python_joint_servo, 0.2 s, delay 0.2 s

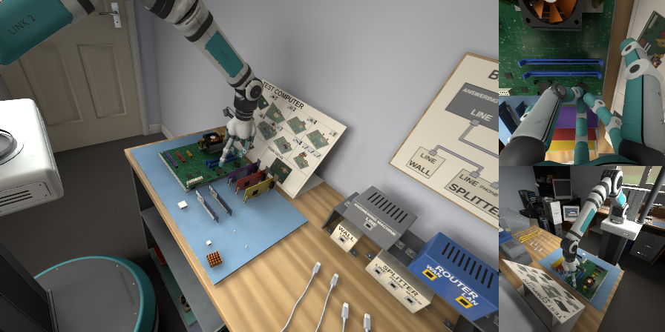R joints 4 47 84 0 48 50, 675 -38 76, 0 0 -100, 58 -81 0, 5, tips 0 -10 145, 89 -29 145, 6 8 146, -7 9 146, -90 -29 145. Torso joints 671. Base. Camera 206 -556 581, 57 54 -62, 77 -62 17
arm.servo_j([0.064, 0.827, 1.472, 0.007, 0.837, 0.881])
arm.gripper.move(0.005)
arm.move_thumb(0.000, -0.010, 0.145)
arm.move_index(0.089, -0.029, 0.145)
arm.move_middle(0.006, 0.008, 0.146)
arm.move_ring(-0.007, 0.009, 0.146)
arm.move_little(-0.090, -0.029, 0.145)
torso.move(0.671)
base.move(0.000, 0.000, 0.000)

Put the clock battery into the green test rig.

arm.servo_j([0.083, 0.870, 1.473, 0.001, 0.791, 0.962])
arm.gripper.move(0.000)
arm.move_thumb(0.000, 0.001, 0.138)
arm.move_index(0.090, -0.030, 0.145)
arm.move_middle(-0.001, -0.001, 0.139)
arm.move_ring(0.000, 0.000, 0.139)
arm.move_little(-0.089, -0.029, 0.145)
